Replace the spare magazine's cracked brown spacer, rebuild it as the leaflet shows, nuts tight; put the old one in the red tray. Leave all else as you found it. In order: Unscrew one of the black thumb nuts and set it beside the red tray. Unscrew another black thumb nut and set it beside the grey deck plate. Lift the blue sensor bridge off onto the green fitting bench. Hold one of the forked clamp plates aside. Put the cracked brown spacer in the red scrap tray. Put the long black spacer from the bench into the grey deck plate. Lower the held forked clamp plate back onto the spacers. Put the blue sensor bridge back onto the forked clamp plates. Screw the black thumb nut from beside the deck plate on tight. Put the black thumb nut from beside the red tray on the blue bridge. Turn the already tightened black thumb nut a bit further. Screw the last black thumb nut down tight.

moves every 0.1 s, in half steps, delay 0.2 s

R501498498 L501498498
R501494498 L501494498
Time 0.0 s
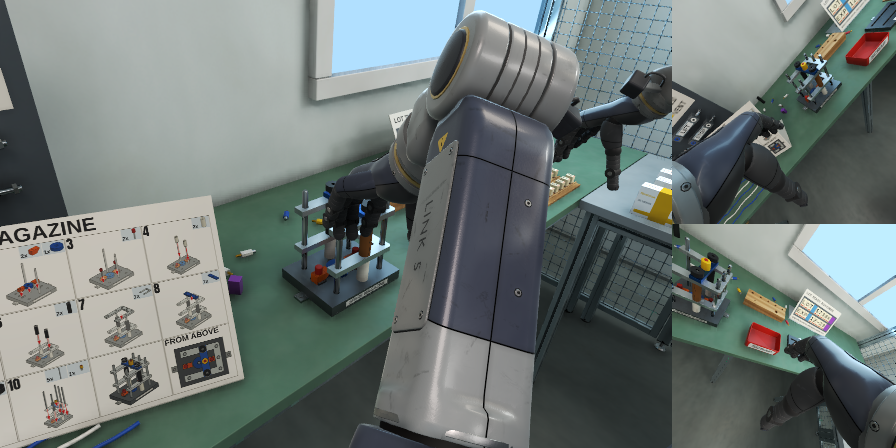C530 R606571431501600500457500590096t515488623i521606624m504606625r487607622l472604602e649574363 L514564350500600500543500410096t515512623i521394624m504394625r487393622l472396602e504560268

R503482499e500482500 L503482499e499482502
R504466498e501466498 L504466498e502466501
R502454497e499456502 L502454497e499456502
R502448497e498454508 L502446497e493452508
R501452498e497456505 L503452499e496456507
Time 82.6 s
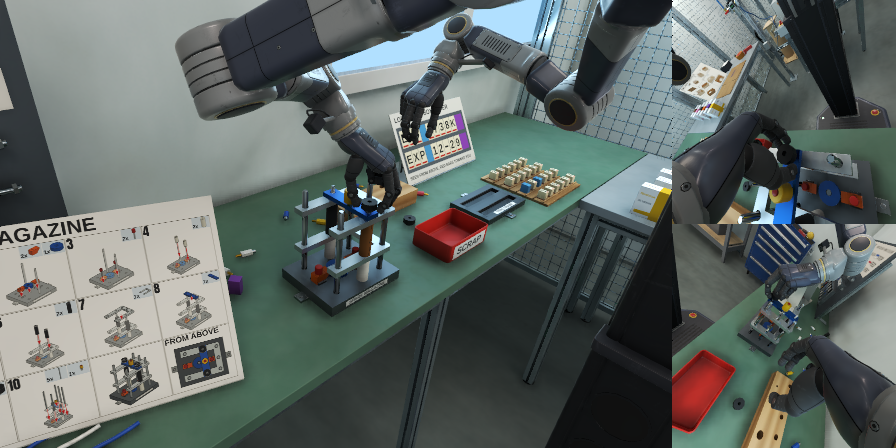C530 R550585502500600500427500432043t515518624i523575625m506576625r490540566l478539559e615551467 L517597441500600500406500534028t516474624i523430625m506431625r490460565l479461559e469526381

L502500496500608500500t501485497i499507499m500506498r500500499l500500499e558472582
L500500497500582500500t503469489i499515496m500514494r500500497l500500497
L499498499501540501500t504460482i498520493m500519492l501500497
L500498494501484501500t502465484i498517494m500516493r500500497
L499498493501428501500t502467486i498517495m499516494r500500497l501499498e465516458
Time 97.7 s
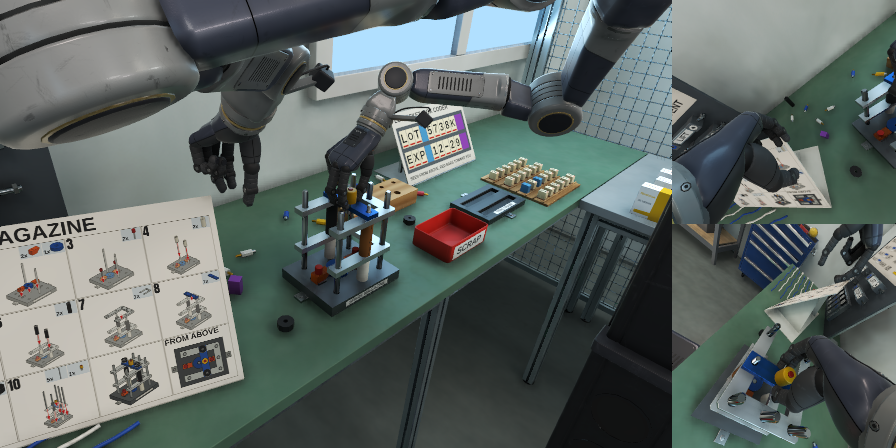C530 R509601450501600500427501432025t515528624i523568625m506568625r490543556l478542551e603553465 L464573402500600500567500426043t515482625i523424626m506425625r490460566l478461560e469504307

Re494444559
Re490442555
Re484438552
Re479434546 L504498499
R504498499e475436538
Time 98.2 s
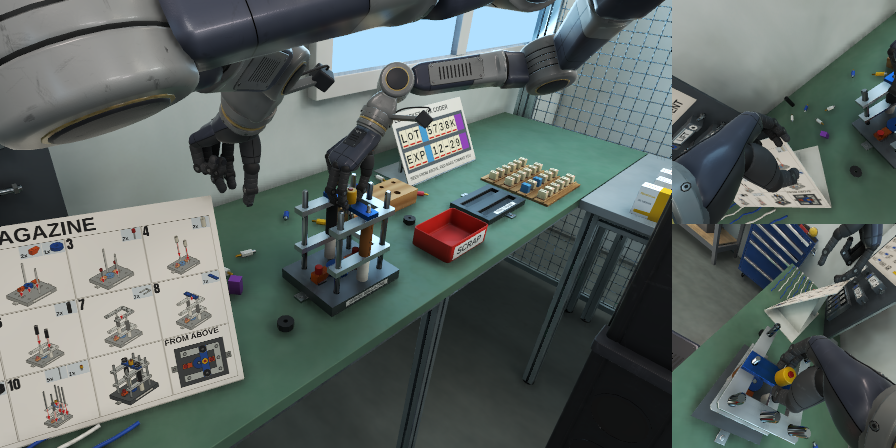C530 R509601450501600500427501432025t515528624i523568625m506568625r490543556l478542551e602539481 L464573402500600500568500426043t515482625i523424626m506425625r490460566l478461560e469504307

Re482456525
hold
hold
R503486500 L514488509t500504500i500496500m500496500
R503474500 L524480521t500513500i500488500m500487500
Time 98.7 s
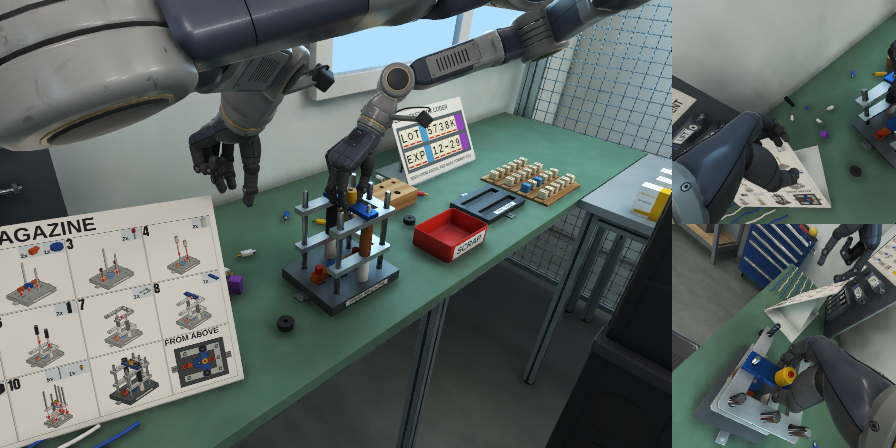C530 R509601450501600500426500432025t515528624i523568625m506568625r490543556l478542551e598526489 L464573402500600500568500426043t515482625i523424626m506425625r490460566l478461560e469504307

R503466500 L542486543t500521500i500480500m500479500
R501462499 L562496563t500525499i500478500m500475500e461546586
R501452499e499472514 L571498573t500519498i500484499m500481500e463552608
R505442503e505466514 L574500576t500511498i500491499m500489500e469550622
R520440522e523468514 L574502576i500495499e482548626
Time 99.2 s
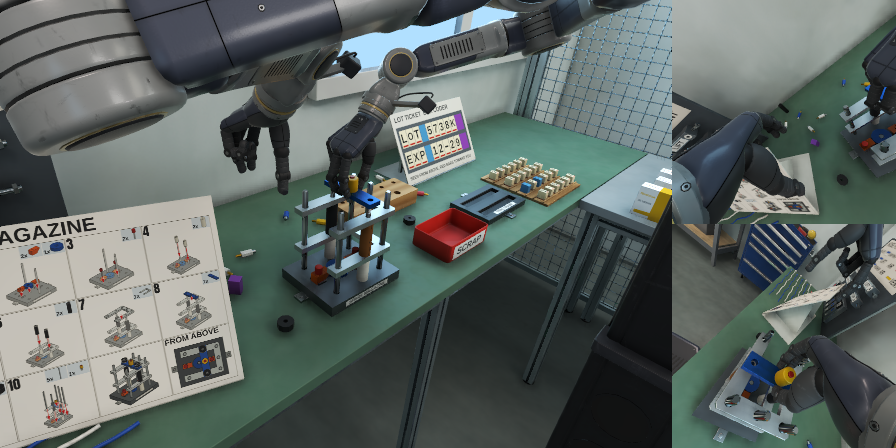C530 R509593451500600500427500432025t515528624i523568625m506568625r490543556l478542551e598523491 L475571413500600500567500426090t515505625i523401626m506401625r490460566l478461560e464510318

R536446543e545474511 L575506575e495544629
R552466564e562486506 L575516572501500501500e509542621
R561490577e570498497 L571530570e522540612
R564512583e566508489 L567542569e530538599
R560528578e555516486 L563552564e538536587
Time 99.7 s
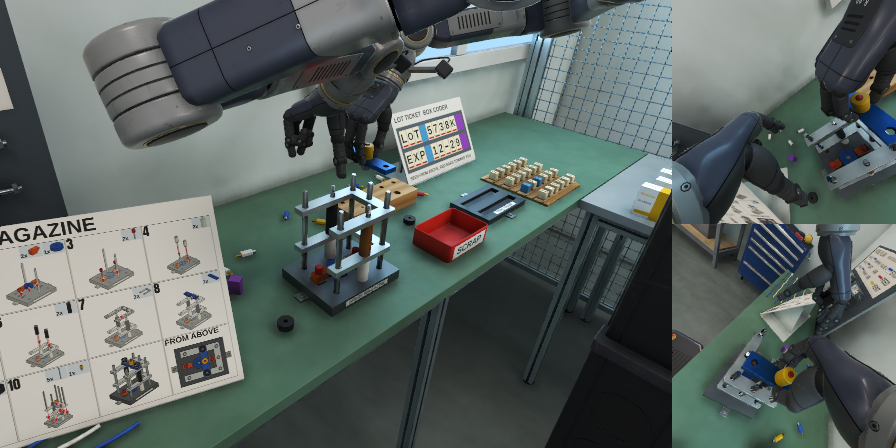C530 R518581462500600500427500432025t515528624i523568625m506568625r490543556l478542551e608515494 L495574434500600500568500426096t515512623i523396625m506394625r490460566l478461560e461523352

R546556558e532528482 L558554558e541534576
R532584539e511542479 L551550551e542528565
R520598525e496548477 L538538539e534518547
R513602518e487550477 L526524523e522510531
R512602513e480552475 L514510509
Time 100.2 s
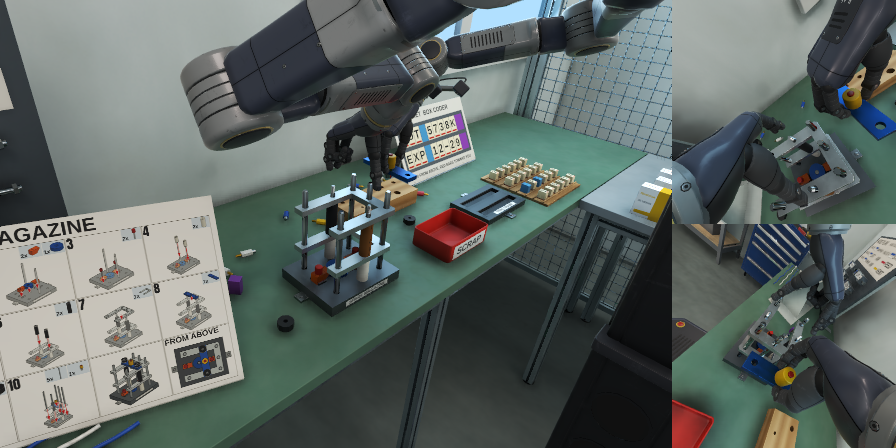C530 R531596479500600499427500432025t515528624i523568625m506568625r490543556l478542551e621522490 L511588451500600499568500426096t515512623i523396625m506394625r490460566l478461560e471533376

R512602513501500501500e477550472
R512602513e469548471
R512600513e460546471 L499500496
R509588510e459540472
R505572503e459532475
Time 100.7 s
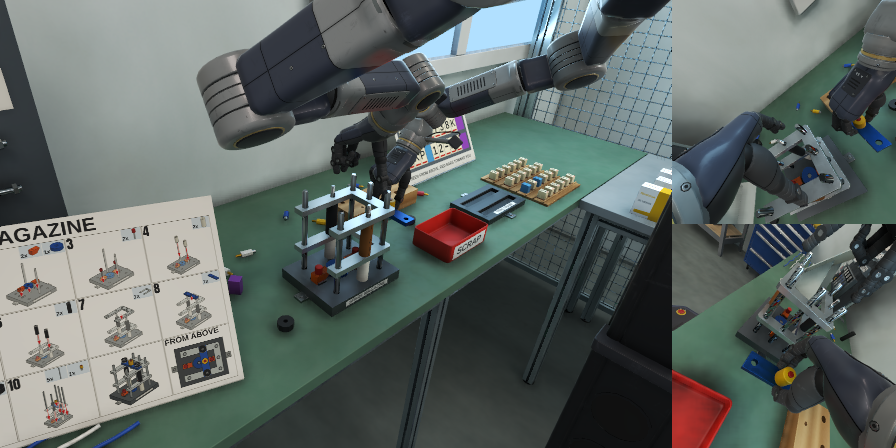C530 R534623483500600499427499432025t515528624i523568625m506568625r490543556l478542551e615536482 L513590454500600500568500426096t515512623i523396625m506394625r490460566l478461560e474534380

R503550500e466522483
R501532499
R501524499
R500520497t501510498i500494498m499494498
R500512497t500503499i500498499m500498499
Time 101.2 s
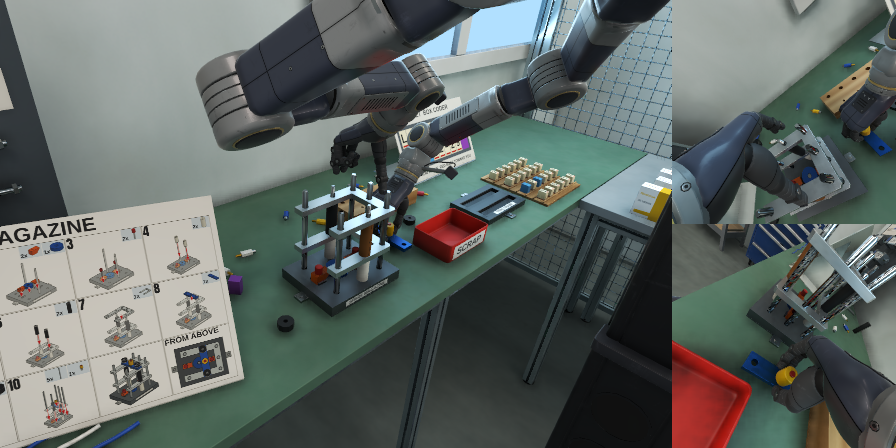C530 R536642485500600499427499432025t515528624i523568625m506568625r490543556l478542551e606544476 L513590454500600500568500426096t515512623i523396625m506394625r490460566l478461560e474534379

Rt500499500i500501500m500501500
Rt500498500i500502500m500502500
Rt500497500i500504500m500504500
Rt500496500i500504500m500504500
Rt500491500i500506500m500506500r500498504l501498503
Rt500490501r500499503l500499503
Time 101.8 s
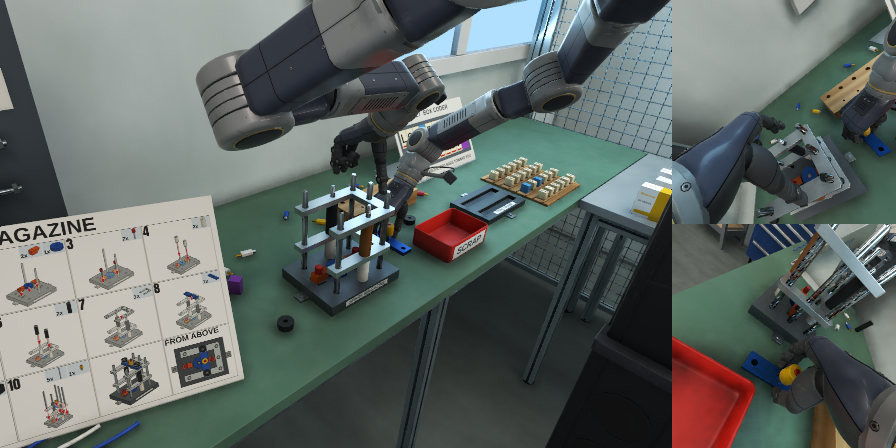C530 R536644485500600499427500432029t515526624i524570625m506570625r490543556l478542551e604545475 L513590453500600500568500426096t515512623i523396625m506394625r490460566l478461560e474534379

Rt500490501r500498507l500499504
Rt500492501r500500504l500499502
Rr500500504l501497504
Rr500500502l501498503
Rr500500502l501499504 L499498499
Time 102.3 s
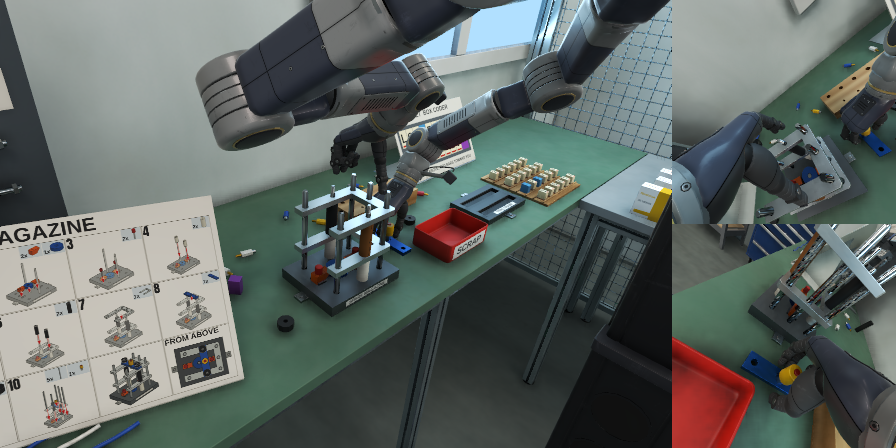C530 R536644485500600500427500432045t515516624i524576625m506576625r490541562l478541555e604545475 L513590453500600500568500426096t515512623i523396625m506394625r490460566l478461560e474534379

Rt500498500r500500502l500500502
Rr500500502
Rt500499500r500499501l500501500
Rt499500500r500499501
hold
Rt499501500
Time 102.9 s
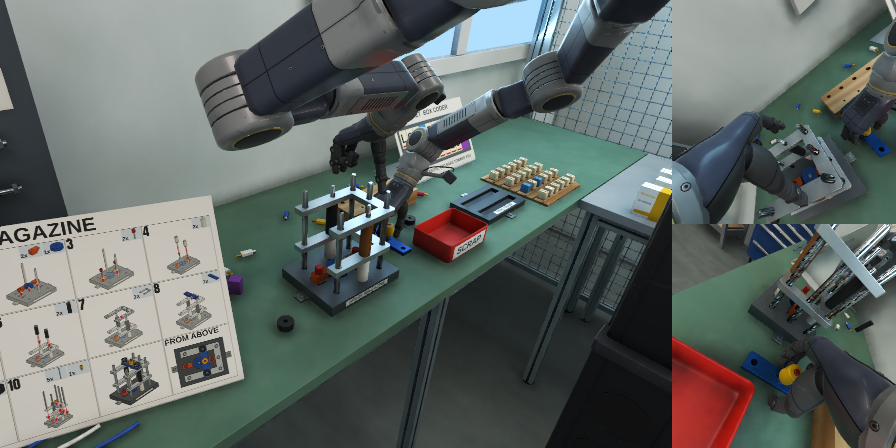C530 R536644485500600500427500432046t515515624i524576625m506576625r490540566l479539559e604545475 L513590453500600500568500426096t515512623i523396625m506394625r490460566l478461560e474534379

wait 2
Rt500502500 L500500497i500497499
Lt500506498i500491496m500496498r500500504l501500501
Lt498514493i499485492m499488493r499493526l501501512
Rt499502500 Lt499519488i498480487m498481487r497460547l497482539
Rt499503500 Lt501518486i498480485m498481485r493422538l492441541
Lt502512489m499487489r496419514l489417513
Lt501506494i500493492m499493494r501449495l492431487
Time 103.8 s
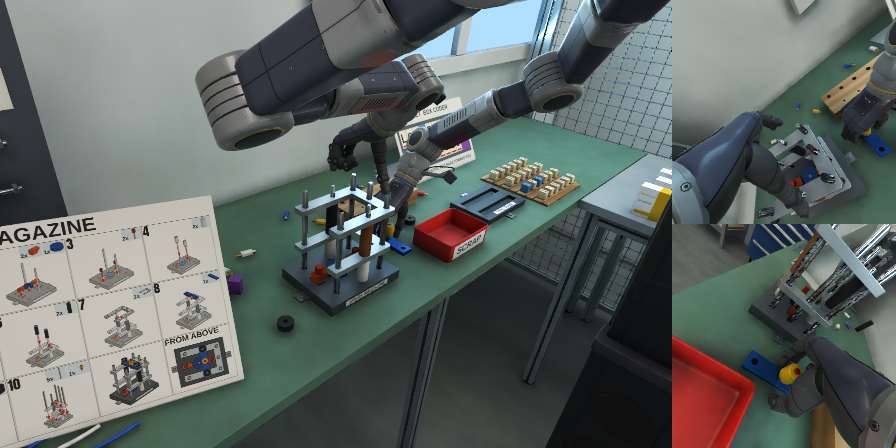C530 R536644485500600500427500432045t515516624i524576625m506576625r490540566l479539559e604545475 L513590453500600500568500426096t514525617i522384620m505383619r489453592l479462575e474534379

Li500497497r504479491l498469483
Rt499503500 Li500499499r503492495l501491492
Ll501497497
Lr500497498l500496496
Lt499500499
